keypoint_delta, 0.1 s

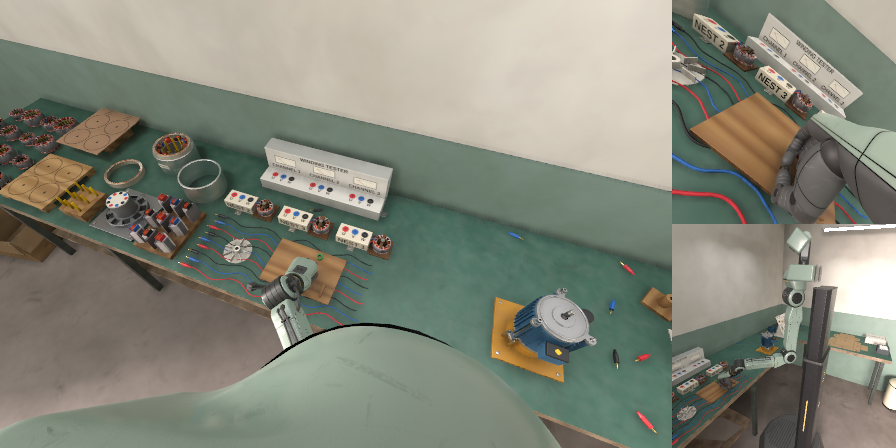R -113 916 417, 1 100 4, 32 -4 95, 0, tips 23 42 128, 24 68 130, 8 53 82, -14 49 74. Base. Head 19 54. Camera 923, 0 81 58, 100 0 0

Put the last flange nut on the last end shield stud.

R522468494499500499499500499t500502500i500498499m500500500r500500500 B500500500 E499500
